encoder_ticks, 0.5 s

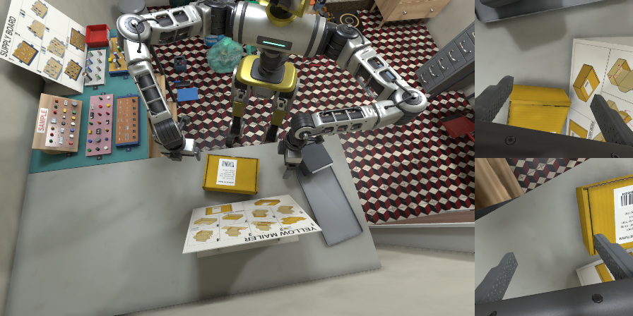R joints 112 37 -124 84 111 -73 30, 512 -231 185, 0 1 -100, -15 99 0, 100. L joints 100 40 -102 113 80 -80 -7, 449 143 182, 25 3 -97, 96 15 25, 100. Torso joints 473. Base. Camera 722 1 935, -32 -5 -95, -23 97 3
3326,2473,639,3005,3305,1221,2385,100,3180,2506,889,3332,2956,1143,1965,100,473,0,0,2048

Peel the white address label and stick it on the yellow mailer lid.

done
